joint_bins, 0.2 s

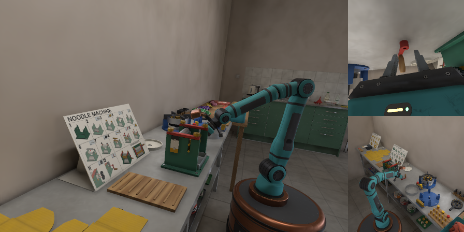R joints -25 -13 131 -13 21 17, 581 226 45, 63 21 -74, -32 95 0, 44. Base. Camera 374 1461 455, 28 -94 -21, -95 -31 8

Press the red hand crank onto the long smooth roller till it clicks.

128 130 132 124 122 133 101 128 128 128
